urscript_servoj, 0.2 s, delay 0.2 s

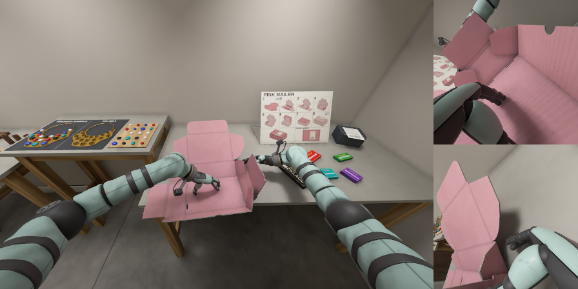R joints 59 30 -19 37 132 -90 57, 630 -150 66, -34 94 -5, 75 23 -62, 81, tips 16 -6 103, 18 89 104, 3 89 105. L joints 63 38 -56 87 98 -64 -10, 524 31 13, 1 -3 -100, -23 97 -3, 81, tips 13 8 102, 18 -89 104, 3 -90 105. Torso joints 210. Base. Camera 171 -3 543, 78 -2 -62, -2 -100 0
servoj([1.0368, 0.5218, -0.3237, 0.6371, 2.3038, -1.5766, 0.9983]) # right
rq_move(0) # right
set_thumb([0.016, -0.006, 0.103]) # right
set_index([0.018, 0.089, 0.104]) # right
set_middle([0.003, 0.089, 0.105]) # right
servoj([1.0957, 0.6654, -0.9749, 1.5127, 1.7159, -1.1210, -0.1751]) # left
rq_move(0) # left
set_thumb([0.013, 0.008, 0.102]) # left
set_index([0.018, -0.089, 0.104]) # left
set_middle([0.003, -0.090, 0.105]) # left
set_torso([0.210])
set_base([0.000, 0.000, 0.0000])

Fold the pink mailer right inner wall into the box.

servoj([1.0294, 0.4839, -0.3586, 0.6983, 2.2908, -1.5560, 1.1372]) # right
set_thumb([0.017, -0.005, 0.103]) # right
servoj([1.0867, 0.6597, -0.9783, 1.5045, 1.7109, -1.1161, -0.1864]) # left
rq_move(32) # left
set_thumb([0.014, 0.006, 0.102]) # left
set_middle([0.004, -0.085, 0.107]) # left
